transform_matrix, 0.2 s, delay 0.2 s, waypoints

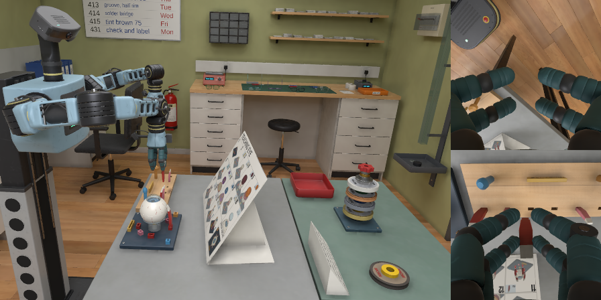R 423 -39 134, 1 0 -100, -3 100 0, 11, tips 19 -14 131, 19 13 131, -19 15 132, -19 -14 131. L 335 344 201, 0 0 -100, 64 77 0, 20, tips 19 18 109, 19 -18 109, -19 -18 109, -19 18 109. Base. Camera 684 -1223 638, -1 94 -34, 100 3 3
right matrix: -1.000 -0.026 0.009 0.423 -0.026 1.000 0.004 -0.039 -0.009 0.004 -1.000 0.134; gripper: 0.011; thumb: 0.019 -0.014 0.131; index: 0.019 0.013 0.131; middle: -0.019 0.015 0.132; ring: -0.019 -0.014 0.131
left matrix: -0.769 0.639 -0.001 0.335 0.639 0.769 0.003 0.344 0.002 0.001 -1.000 0.201; gripper: 0.020; thumb: 0.019 0.018 0.109; index: 0.019 -0.018 0.109; middle: -0.019 -0.018 0.109; ring: -0.019 0.018 0.109
base: 0.000 0.000 0.000

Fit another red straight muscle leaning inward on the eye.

right matrix: -1.000 -0.027 0.000 0.392 -0.027 1.000 0.005 -0.144 -0.001 0.005 -1.000 0.145; index: 0.019 0.014 0.131; middle: -0.019 0.008 0.129; ring: -0.019 -0.008 0.129
left matrix: -0.766 0.643 0.001 0.335 0.643 0.766 0.003 0.344 0.001 0.003 -1.000 0.202; index: 0.019 -0.017 0.109; ring: -0.019 0.017 0.109
